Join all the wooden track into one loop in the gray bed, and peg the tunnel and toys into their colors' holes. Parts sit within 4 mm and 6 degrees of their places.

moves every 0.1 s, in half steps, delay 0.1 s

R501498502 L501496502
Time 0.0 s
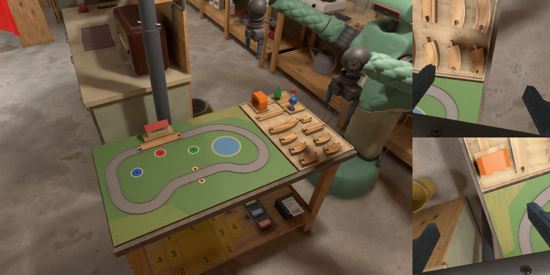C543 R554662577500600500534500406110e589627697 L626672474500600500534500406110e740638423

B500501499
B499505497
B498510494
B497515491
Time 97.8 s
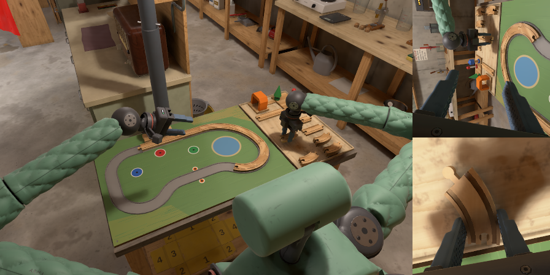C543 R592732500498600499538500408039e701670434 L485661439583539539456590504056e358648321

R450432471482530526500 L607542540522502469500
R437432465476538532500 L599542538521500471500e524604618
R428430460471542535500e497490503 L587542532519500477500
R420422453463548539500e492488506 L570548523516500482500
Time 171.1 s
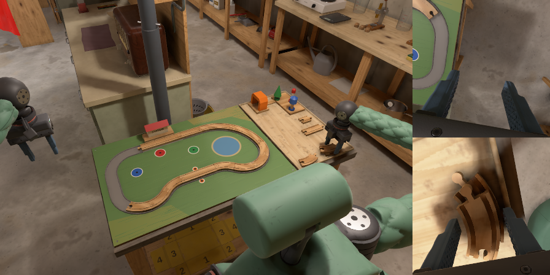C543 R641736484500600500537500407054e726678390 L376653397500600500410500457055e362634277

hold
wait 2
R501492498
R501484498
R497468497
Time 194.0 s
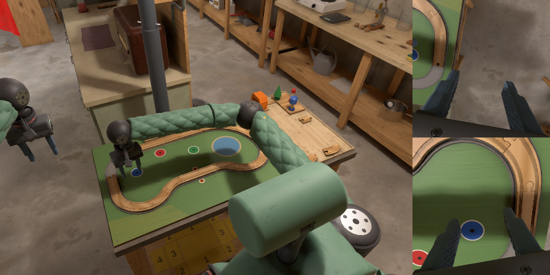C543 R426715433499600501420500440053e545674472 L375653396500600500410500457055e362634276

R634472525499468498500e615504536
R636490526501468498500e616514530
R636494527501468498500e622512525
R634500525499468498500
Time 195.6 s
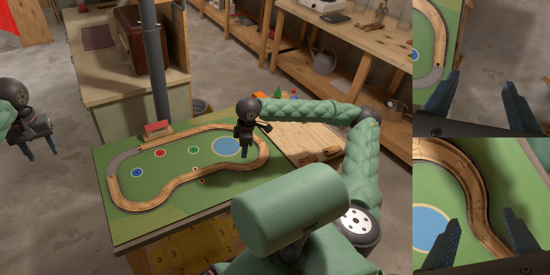C543 R538708454499600500501500400053e660681467 L375653396500600500410500457055e362634276

R634498525498470499500
R636502526501468498500
R630508526501468498500
R628522525500470500500
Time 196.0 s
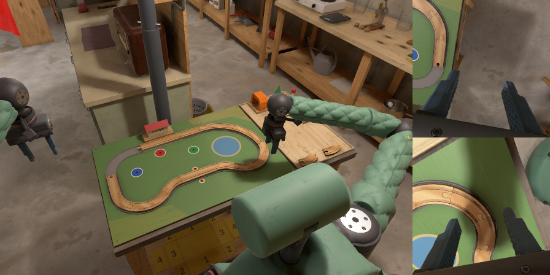C543 R567709460499600500524500403053e689682447 L375653396500600500410500457055e362635276

R632536526500470500500
R630546526501470498500
R628552525501470498500
R611554520500472500500
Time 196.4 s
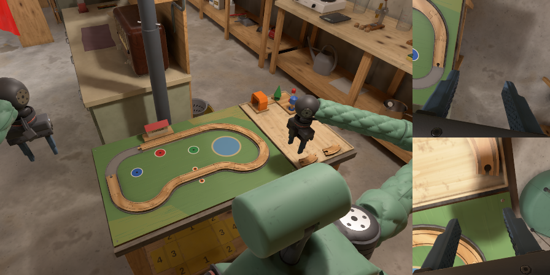C543 R594716465500600500545500411053e711682421 L375653396500600500410500457055e362634276

R585554515500478500500
R553548510502486499500
R526540505
R510524501
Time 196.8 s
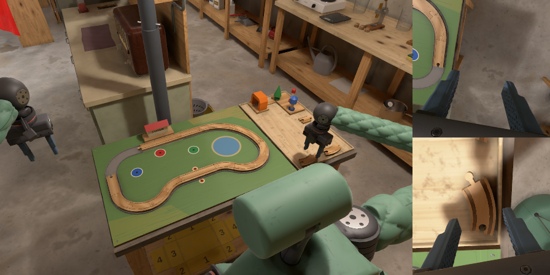C543 R613728469500600500559500419053e721678403 L376653396500600500410500457055e362634276

R502512499500500500500
hold
hold
hold
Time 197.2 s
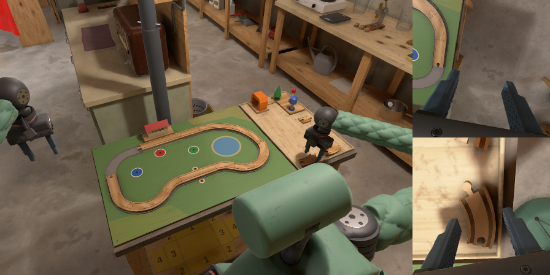C543 R615732469500600500560500420053e721678401 L376653397500600500410500457055e362634277

hold
hold
R496498499
hold
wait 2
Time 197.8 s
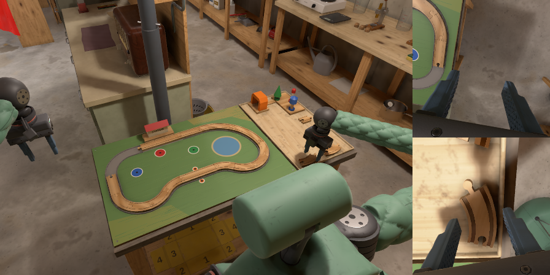C543 R614732469500600500560500420053e721678402 L375653397500600500410500457055e362634277

R501508498
R501518498
R500524500
R500522500500498500500e497512512
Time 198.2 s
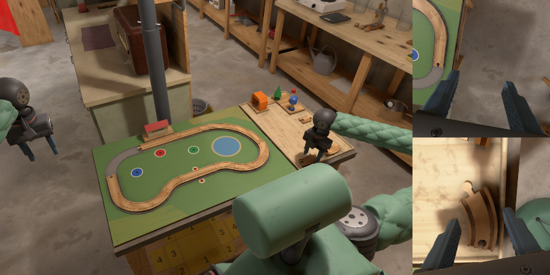C543 R614735469500600500559500420053e721678402 L375653397500600500410500457055e362634277

R501512498
R501502498500500500471
hold
hold
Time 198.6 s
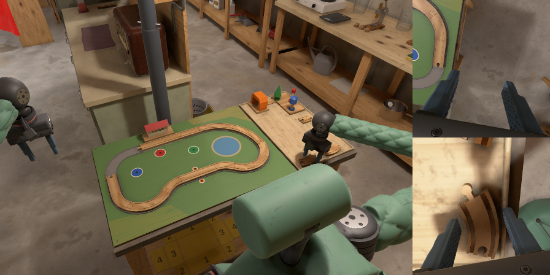C543 R614737469500600500560500420043e721680402 L376653397500600500410500457055e362635277

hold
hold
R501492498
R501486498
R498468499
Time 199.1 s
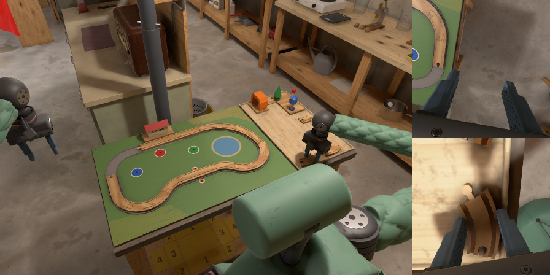C543 R614737469500600500560500420039e721680402 L375653397500600500410500457055e362635277

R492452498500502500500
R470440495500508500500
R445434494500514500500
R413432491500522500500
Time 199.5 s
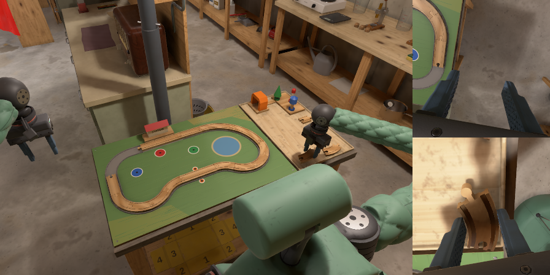C543 R610727469500600500557500418040e720680405 L376653396500600500410500457055e362635277

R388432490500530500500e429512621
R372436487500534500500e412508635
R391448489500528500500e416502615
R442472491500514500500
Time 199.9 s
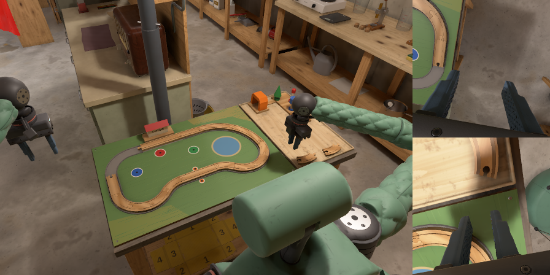C543 R586713467500600500538500407024e706682427 L375653397500600500410500457055e362634277

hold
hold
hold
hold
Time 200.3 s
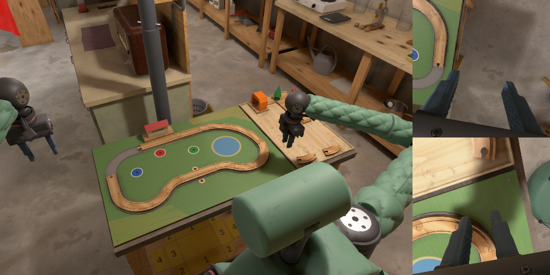C543 R582711466500600500534500406024e701682434 L376652396500600500410500457055e362634276

hold
R506498500
R517498499500498500500
R543502504500494500500
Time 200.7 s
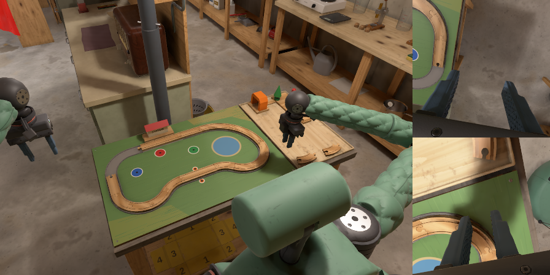C543 R583711467500600500535500406024e701682434 L375653397500600500410500457055e362634276

R568512510500492500500
R592528513500490500500
R603544512500488500529
R595556511500488500500
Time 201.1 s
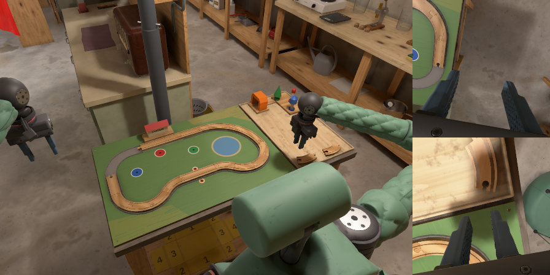C543 R598716469500600499541499409024e710681422 L375653396500600500410500457055e362634276

R578562511500490500500 L501498498
R548558508
R520546502
R506530500502498499500
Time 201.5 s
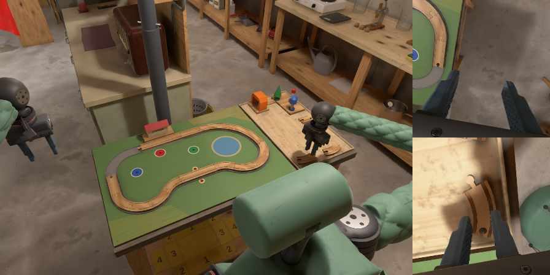C543 R612729471500600499546499411024e719679406 L376653396500600500410500457055e362634276

R502512499
R501502498500500500500
hold
hold
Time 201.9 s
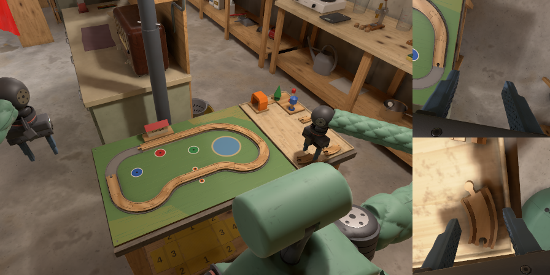C543 R613732471500600499546500411053e720679405 L376653397500600500410500457055e362634276

R501496498
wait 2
R499508498
R499518498
R499522498
R501520498
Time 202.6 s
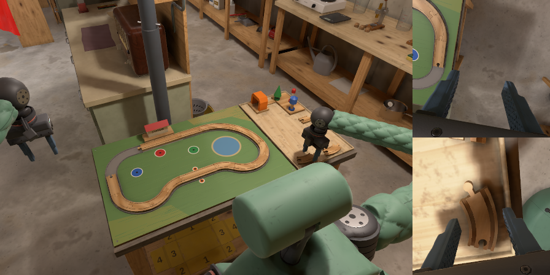C543 R612734471500600499546499411053e720679405 L376653396500600500410500457055e362634276

R501512498
R501502498500500500471
R501498498
hold
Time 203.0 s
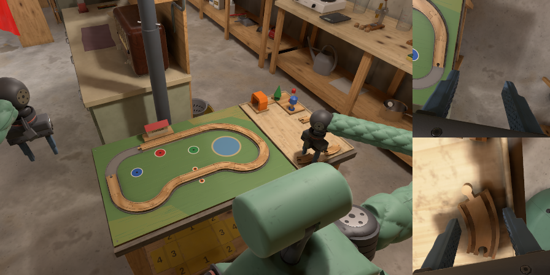C543 R612737471500600499546499411053e720679405 L376653397500600500410500457055e362634276

hold
hold
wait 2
R501492498
R499486498
